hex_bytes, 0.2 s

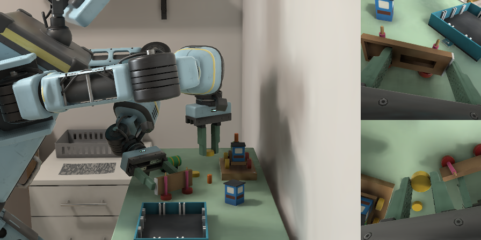R 67 398 1464, 0 100 0, -84 0 -54, 27. L -47 469 1432, 61 35 -72, -76 0 -65, 78. Base. Camera 509, 0 21 98, 100 2 0

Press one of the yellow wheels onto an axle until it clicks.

7609D67C47FD80194ED85800800800800800800517800800800
